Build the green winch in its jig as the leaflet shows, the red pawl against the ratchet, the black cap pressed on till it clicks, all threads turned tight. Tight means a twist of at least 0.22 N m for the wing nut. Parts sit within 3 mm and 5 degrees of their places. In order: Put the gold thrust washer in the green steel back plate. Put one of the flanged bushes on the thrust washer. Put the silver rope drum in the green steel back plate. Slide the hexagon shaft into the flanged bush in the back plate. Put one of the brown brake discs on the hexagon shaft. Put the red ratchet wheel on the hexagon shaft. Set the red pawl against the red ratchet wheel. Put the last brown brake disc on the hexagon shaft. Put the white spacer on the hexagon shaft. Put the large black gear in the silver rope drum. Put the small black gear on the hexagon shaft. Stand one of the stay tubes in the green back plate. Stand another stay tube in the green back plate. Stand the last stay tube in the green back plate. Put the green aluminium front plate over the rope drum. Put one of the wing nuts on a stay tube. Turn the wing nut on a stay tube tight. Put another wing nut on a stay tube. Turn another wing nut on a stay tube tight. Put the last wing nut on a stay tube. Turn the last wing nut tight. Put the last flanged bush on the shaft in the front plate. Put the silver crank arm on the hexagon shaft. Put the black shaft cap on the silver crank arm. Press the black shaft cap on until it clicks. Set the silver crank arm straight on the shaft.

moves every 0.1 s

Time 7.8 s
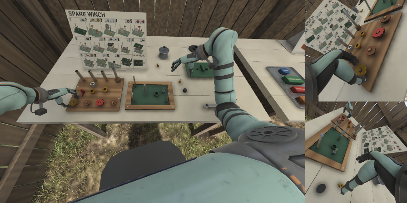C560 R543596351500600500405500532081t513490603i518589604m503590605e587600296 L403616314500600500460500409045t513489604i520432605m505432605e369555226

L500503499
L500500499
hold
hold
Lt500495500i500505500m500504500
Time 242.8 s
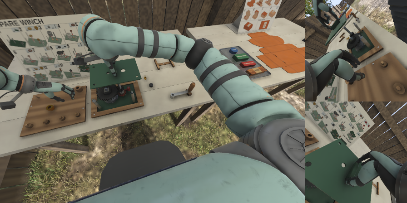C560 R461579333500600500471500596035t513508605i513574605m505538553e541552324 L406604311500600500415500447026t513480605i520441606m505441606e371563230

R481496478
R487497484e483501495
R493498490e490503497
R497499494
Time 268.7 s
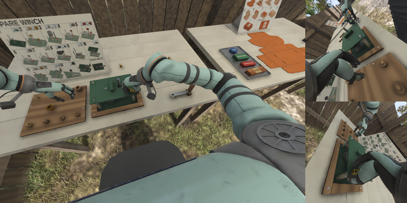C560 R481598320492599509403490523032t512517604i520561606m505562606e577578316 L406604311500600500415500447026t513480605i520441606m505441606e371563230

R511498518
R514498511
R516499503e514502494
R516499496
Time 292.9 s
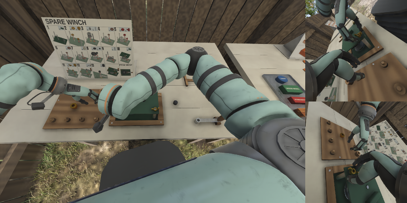C560 R464599297499600500433500574032t513517604i520562606m505562605e540558323 L434604307500600500404500471026t513480605i520441606m505441606e375568241

Rm501500500
R503498499
R505497499
R507496500
R508495500
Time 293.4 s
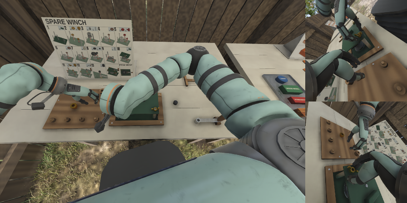C560 R465598297499600500433500574032t513517604i520562606m506562605e541558324 L434604307500600500404500471026t513480605i520441606m505441606e375568241

R512496501
R516497502
R517498496
R514499490
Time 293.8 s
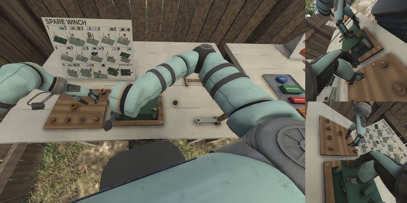C560 R471597297499600500433499574033t513517604i520564606m506562605e546557325 L434604307500600500404500471026t513480605i520441606m505441606e375568241

R508499486
R503498484i500495499e489497498 L501498499
R499492487500500499500e489494499
R494486492i501494499
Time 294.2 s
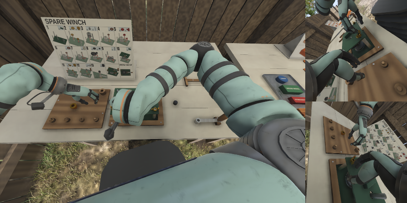C560 R472596292500600500434500575033t513517604i519563605m506562605e543554324 L434604307500600500404500471026t513480605i520441606m505441606e375568240

R479489496
R466497499i501498500
R475505502i500501500
R493510504i500502500
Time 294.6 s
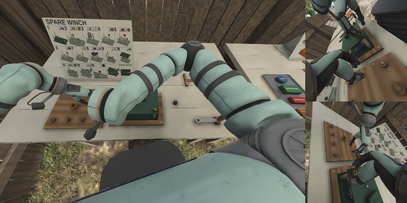C560 R462595292501600500433501575031t513517604i520559605m506562605e535554323 L434604308500600500404500471026t513480605i520441606m505441606e376568241

R509507511
R519502516e527512505
R521499513
R519498506m499500500
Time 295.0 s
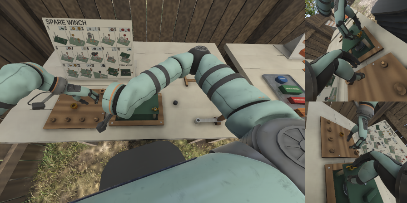C560 R467598297500600500433500574032t513517604i520561605m506562605e543558324 L434604308500600500404500471026t513480605i520441606m505441606e375568241

R516499497
R513499490
R508499486i499497500
R503497484
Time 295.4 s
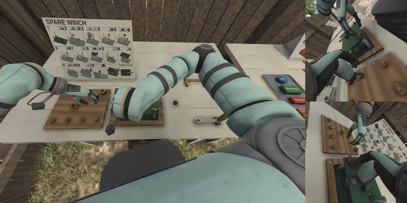C560 R472598294500600500433500575034t513517604i520565605m505562605e546556325 L434604307500600500404500471026t513480605i520441606m505441606e375568240

R499491487i500494500
R494487492
R479490496i501495500
R466497499e474507493
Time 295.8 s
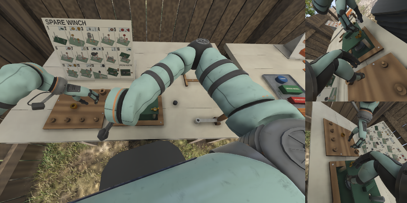C560 R468594291500600500434500575031t513517604i520559605m505562605e538552324 L434604307500600500404500471026t513480605i520441606m505441606e375568241

R475505502i500501500
R493510504i500503500
R509507511
R519501516
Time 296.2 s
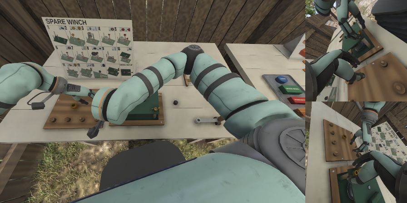C560 R463597294500600500433500575032t513517604i520561605m505562605e538557323 L434604307500600500404500471026t513480605i520441606m505441606e376568241

R521499513
R519499506m500499500
R516499497
R513499490
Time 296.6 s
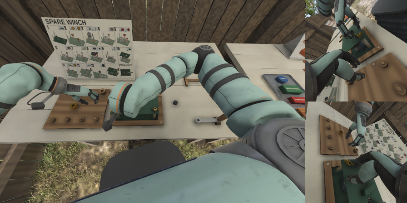C560 R471598297500600500433500574034t513517604i521564606m505562605e546557325 L434604307500600500404500471026t513480605i520441606m505441606e375568241

R508498485i499497500
R503497484i499495499
R499492487i500494499
R494486492i501493499
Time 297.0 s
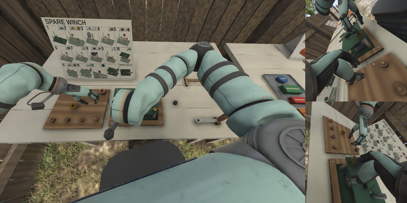C560 R472596292500600500434500575033t513517604i519563605m506562605e543554324 L434604307500600500404500471026t513480605i520441606m505441606e375568240

R479489496e482498496
R466497499i501498500e475508493
R475506502i500502500
R493510504
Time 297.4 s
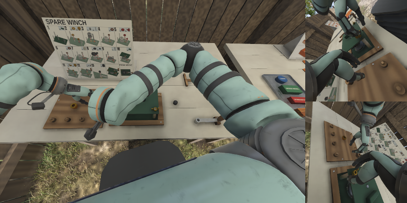C560 R462596292501600500433500575031t513517604i520559605m506562605e535555323 L434604308500600500404500471026t513480605i520441606m505441606e376568241

R509507511
R519501516
R521499513
R519499506
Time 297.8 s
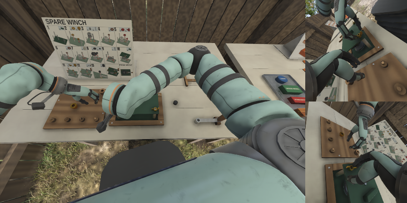C560 R467598297500600500433500574032t513517604i520561605m506562605e543558324 L434604307500600500404500471026t513480605i520441606m505441606e375568241

R516499497
R514499491i500499500
R508499486i500497500
R503497484
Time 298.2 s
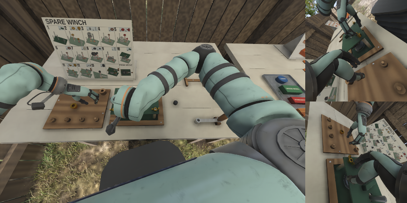C560 R472598294500600500433500575034t513517604i520565605m506562605e546556325 L434604307500600500404500471026t513480605i520441606m505441606e375568240

R499491487i500495500
R494486491i500495500
R478490496i500496500e481499496
R466496499e474508493
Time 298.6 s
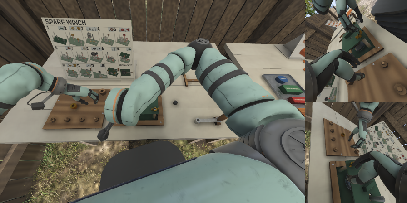C560 R468594291500600500433500575031t513517604i520560605m506562605e538553324 L434604307500600500404500471026t513480605i520441606m505441606e375568241

R476499500i500501500
R492499500
hold
hold
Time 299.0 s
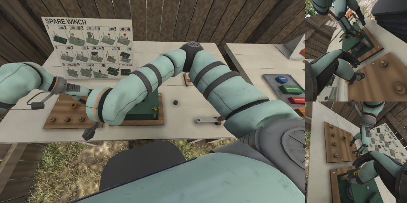C560 R462594291500600500433500575032t513517604i520561605m506562605e534554322 L434604307500600500404500471026t513480605i520441606m505441606e376567241

Ri500501500
hold
hold
hold
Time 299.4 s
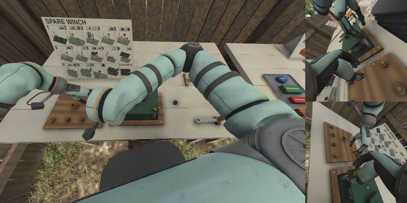C560 R462594291500600500433500575032t513517604i520562605m506562605e534554322 L434604307500600500404500471026t513480605i520441606m505441606e375567241

R501505501
R502510503
R510507510
R518501516
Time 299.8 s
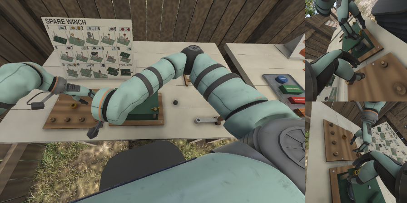C560 R463597294500600500433500575032t513517604i520562605m506562605e537557323 L434604307500600500404500471026t513480605i520441606m505441606e375567241

R520499513
R519499506
R517499497
R514499491i500498500
